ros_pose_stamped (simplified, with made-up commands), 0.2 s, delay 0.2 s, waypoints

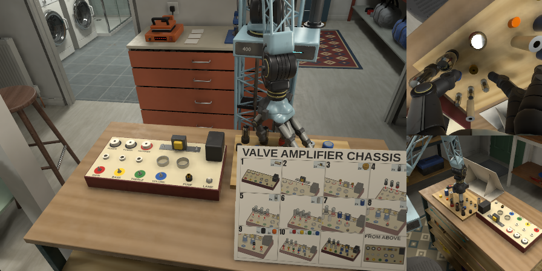R 559 111 76, 3 4 -100, 44 90 5, 62, tips 0 -44 175, 30 125 157, 0 42 178, -30 125 157. Base. Camera 1363 160 708, -74 -29 -61, -33 94 -5
pose: {position: {x: 0.5590, y: 0.1107, z: 0.0758}, orientation: {x: 0.224, y: 0.974, z: 0.022, w: 0.010}}
gripper: {position: 0.0621}
thumb: {thumb_x: 0.0000, thumb_y: -0.0437, thumb_z: 0.1754}
index: {index_x: 0.0303, index_y: 0.1247, index_z: 0.1569}
middle: {middle_x: 0.0000, middle_y: 0.0417, middle_z: 0.1779}
ring: {ring_x: -0.0303, ring_y: 0.1247, ring_z: 0.1569}
base: {forward: 0.0000, left: 0.0000, turn_left: 0.000}

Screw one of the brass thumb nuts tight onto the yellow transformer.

pose: {position: {x: 0.5582, y: 0.1107, z: 0.0699}, orientation: {x: 0.225, y: 0.974, z: 0.025, w: 0.012}}
gripper: {position: 0.0627}
thumb: {thumb_x: 0.0000, thumb_y: -0.0440, thumb_z: 0.1755}
index: {index_x: 0.0303, index_y: 0.1243, index_z: 0.1578}
middle: {middle_x: 0.0000, middle_y: 0.0425, middle_z: 0.1780}
ring: {ring_x: -0.0303, ring_y: 0.1243, ring_z: 0.1578}
base: {forward: -0.0003, left: 0.0000, turn_left: 0.001}
